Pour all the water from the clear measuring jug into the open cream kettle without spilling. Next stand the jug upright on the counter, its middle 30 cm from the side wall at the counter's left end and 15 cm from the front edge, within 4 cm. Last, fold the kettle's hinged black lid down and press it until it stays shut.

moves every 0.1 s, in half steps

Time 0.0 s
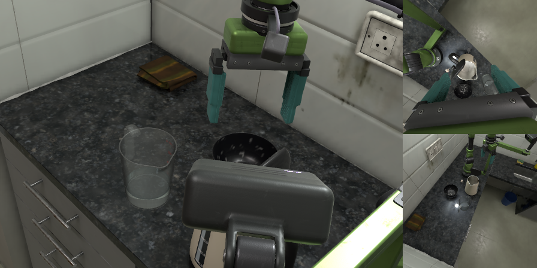C540 R522602384497599489401495485094e596574385

hold
R498504506497502501500
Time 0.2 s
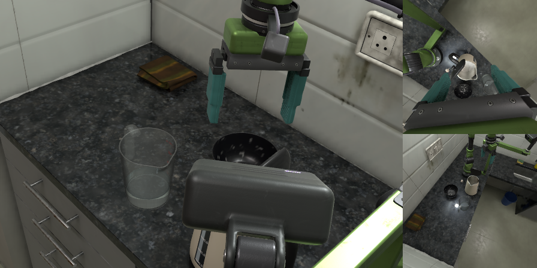C540 R522602384497599489401495485094e596574385

R496510514497504503500
R493520527492508503500
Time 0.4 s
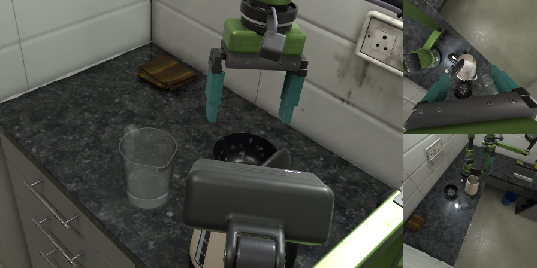C540 R522604386495599487401493487094e596574386

R490530539488512503493
R485540555484516506500
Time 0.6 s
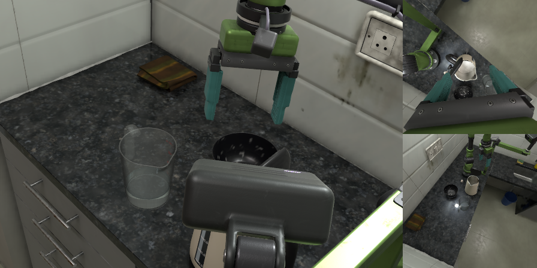C540 R521606389494598484401492491087e597574386

R481550568481520509491
R479558580478524510500
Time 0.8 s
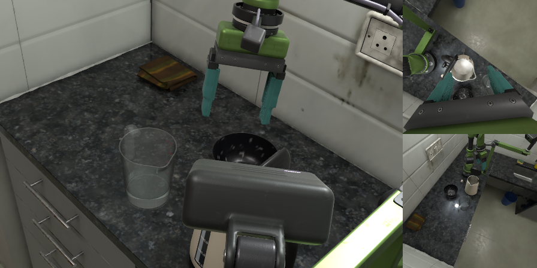C540 R518613398488596475401488501078e597574386

R477560584476526511490
R477560584476524511500
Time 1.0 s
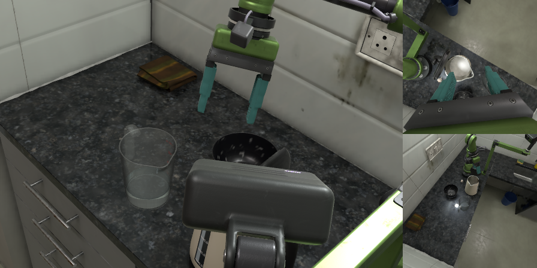C540 R516618405483594470402485509068e594574387

R475560583476524509490
R475560583476526509500
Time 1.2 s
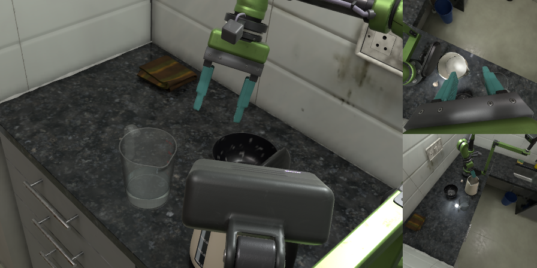C540 R513626416476589462404483522058e589575389

R477558584477526512490
R476558586477524512500
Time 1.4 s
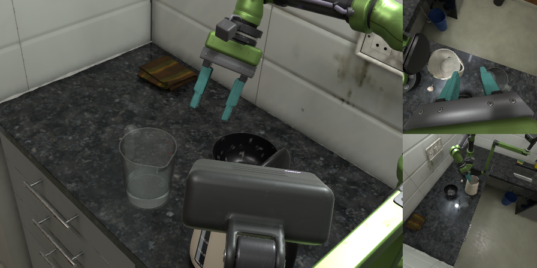C540 R510632425468584457407481533048e583576392

R474560585476524509492
R474560585476524509500
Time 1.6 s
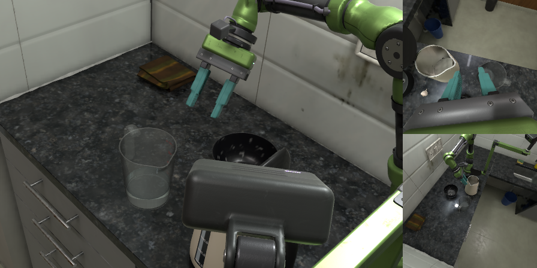C540 R507639434462579452411482542040e575578398

R473560582476526511496
R471560581477526512500
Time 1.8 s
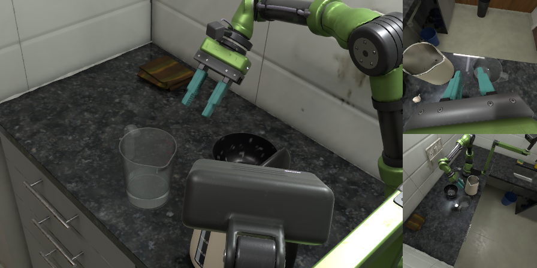C540 R505643441456574450415483550036e569582404

R470562581477526512500
R466564579476524511500
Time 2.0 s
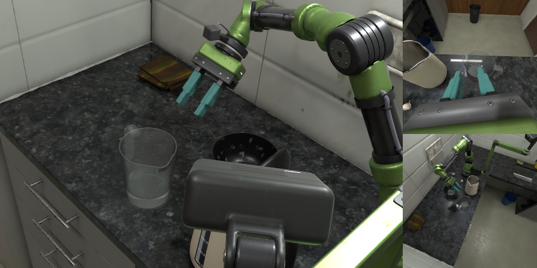C540 R501652452446566448422485561036e563587412

R463566576476524511500
R460568572476524509500
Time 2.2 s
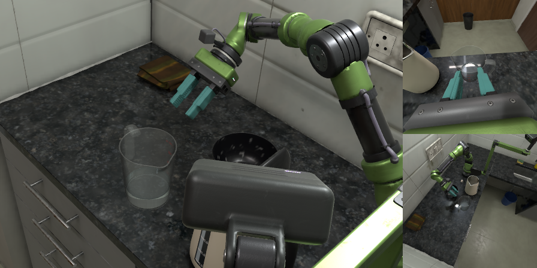C540 R498657458441561447427487567036e558594421

R457570569476526509500e462576564
R450574555476526511500
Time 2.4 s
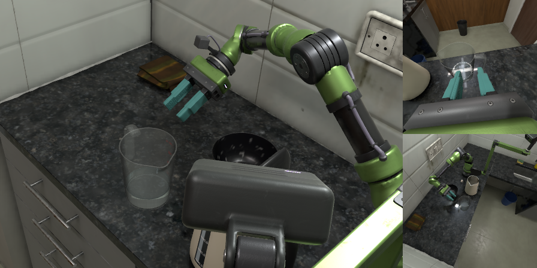C540 R494665466434554448434491574036e554602428

R443574541477524512500
R444566519481520509500
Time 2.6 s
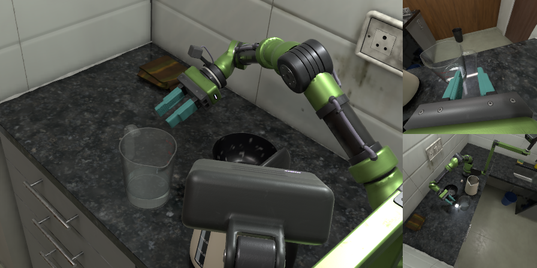C540 R487675471426546450442496582036e551610433

R447554497484516506500
R455538483489510504500
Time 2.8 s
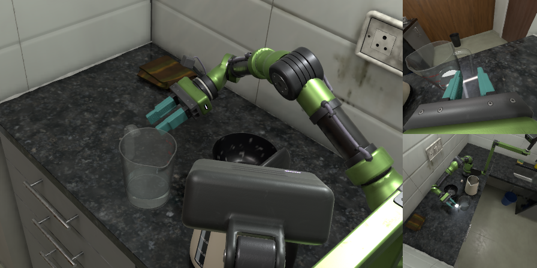C540 R482680470423541451446500584036e548615435

R470526483
R485512489500502500500
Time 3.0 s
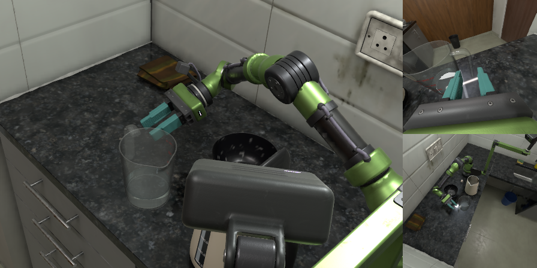C540 R479682469422541452447500585036e547617435

hold
R498500499
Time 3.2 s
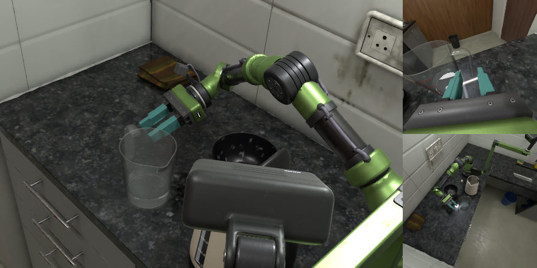C540 R479682468422541452448500585036e546617434

hold
hold
R494502498
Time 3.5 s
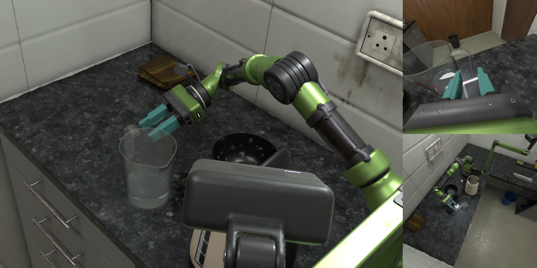C540 R479682468422541452448500585036e546617434

R487508494
R476514490
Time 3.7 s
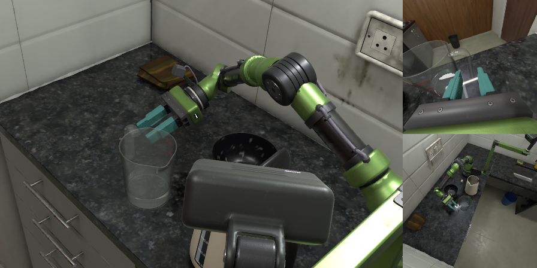C540 R477683468422541452448500585036e545618434

R465520485500502500500
R459520480
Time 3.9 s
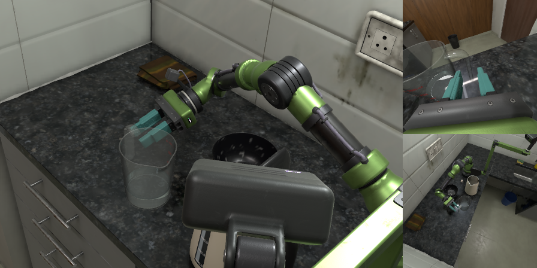C540 R474685466422541453448500585036e544619433

R461520479
R470516483
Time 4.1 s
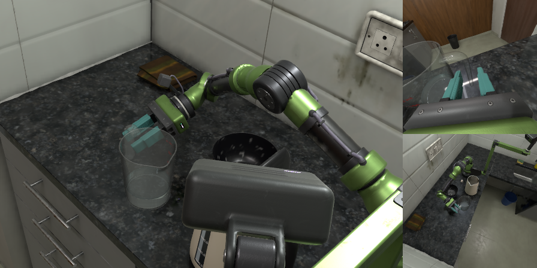C540 R470687464422541453448500586036e542621432

R478512486
R486506492
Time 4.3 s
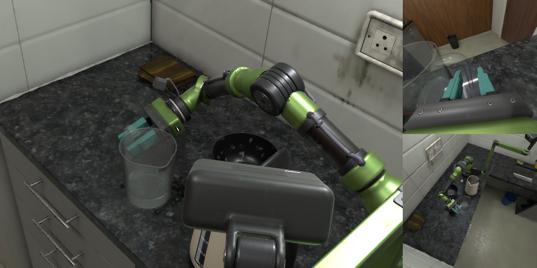C540 R467689462422541453448500586036e541622431

hold
R500500500
R500500500500500500464
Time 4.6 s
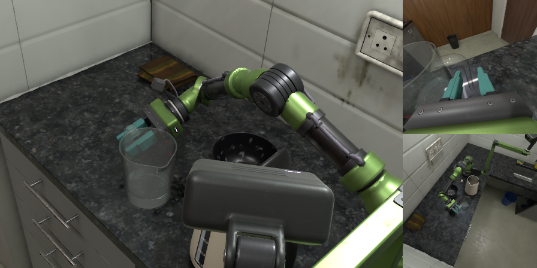C540 R467689462422541453448500586036e540622431

R500500500
hold
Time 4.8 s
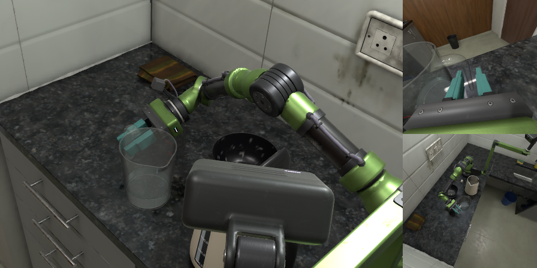C540 R467689462422541453448500586022e540622431

hold
hold
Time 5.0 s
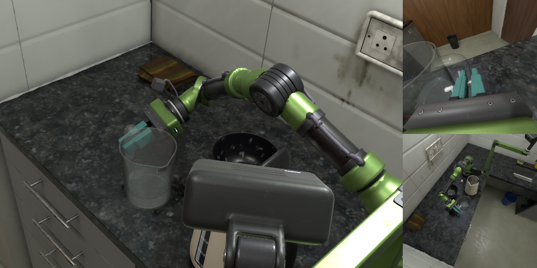C540 R467689462422541453448500586013e540622431

hold
hold
